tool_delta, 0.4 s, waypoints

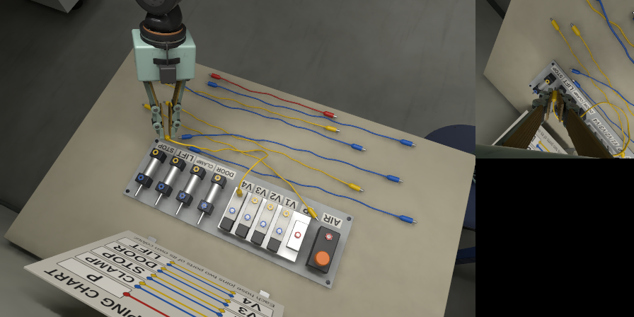R -235 702 370, -20 90 -39, 93 30 22, 12. Camera 839, -7 92 37, 100 8 0

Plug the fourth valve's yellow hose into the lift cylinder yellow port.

R478506518504468533488
